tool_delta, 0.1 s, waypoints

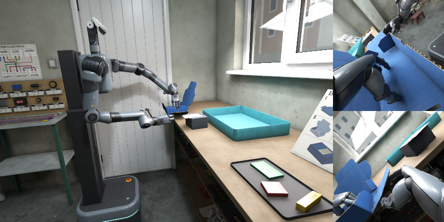R -2 367 1345, 41 11 91, 91 -3 -41, 40, tips 16 18 124, 26 75 124, 6 74 124, -13 40 66. L 59 373 1585, 6 100 -1, -13 1 99, 49, tips 17 -2 123, 28 -91 125, 6 -44 75, -13 -40 67. Base. Camera 1192, -1 23 97, 100 6 0

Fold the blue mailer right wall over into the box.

R546507508529472473503t500499500i500503500m500502500r500500500 L501499516501501501485t499489501i500504500m500500499r500500499 B500500500
